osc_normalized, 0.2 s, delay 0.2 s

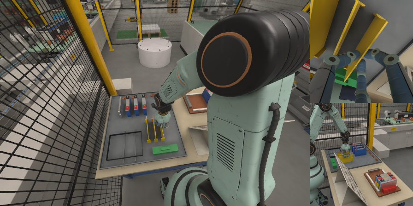R 356 112 92, -1 0 -100, 0 -100 0, 9, tips 0 -11 147, 12 7 147, -12 7 147. Base. Camera 44 200 705, 63 -9 -77, -14 -99 0

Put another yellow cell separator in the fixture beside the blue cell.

[0.000, 0.000, 0.000, 0.000, 0.000, 0.000, 0.96, 0.000, -0.011, -0.001, 0.014, 0.010, 0.002, 0.016, -0.009, -0.002, 0.000, 0.000, 0.000]
